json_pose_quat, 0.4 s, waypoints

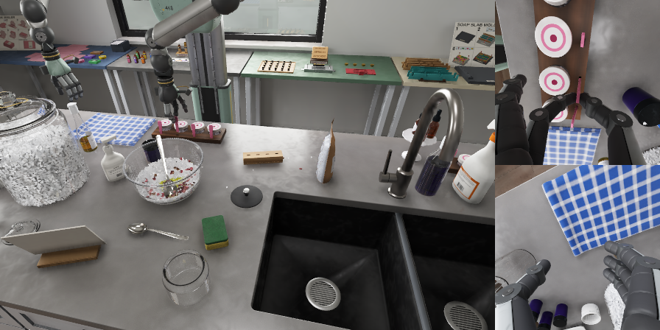R 469 -425 1096, 0 0 -100, 30 95 0, 78, tips 0 -50 145, 23 46 147, 0 46 147, -23 47 147. L 450 30 1010, 1 2 -100, 100 2 1, 0, tips 0 10 145, 23 -78 145, 0 -7 146, -23 -89 140. Base. Camera 1440 570 1597, -77 -18 -62, -21 98 -3
{"right": {"position": [0.469, -0.425, 1.096], "rotation": [0.002, 0.150, 0.989, 0.002], "gripper": 0.078, "thumb": [0.000, -0.050, 0.145], "index": [0.023, 0.046, 0.147], "middle": [0.000, 0.046, 0.147], "ring": [-0.023, 0.047, 0.147]}, "left": {"position": [0.450, 0.030, 1.010], "rotation": [0.004, -0.699, -0.715, -0.008], "gripper": 0.000, "thumb": [0.000, 0.010, 0.145], "index": [0.023, -0.078, 0.145], "middle": [0.000, -0.007, 0.146], "ring": [-0.023, -0.089, 0.140]}, "base": [0.000, 0.000, 0.000]}

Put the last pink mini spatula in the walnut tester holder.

{"right": {"position": [0.469, -0.424, 1.096], "rotation": [0.001, 0.147, 0.989, 0.004], "thumb": [0.000, -0.049, 0.145], "middle": [0.000, 0.047, 0.147], "ring": [-0.023, 0.046, 0.147]}, "left": {"position": [0.450, 0.030, 1.004], "thumb": [0.000, 0.001, 0.141], "middle": [0.000, 0.007, 0.141]}, "base": [0.000, 0.001, 0.000]}
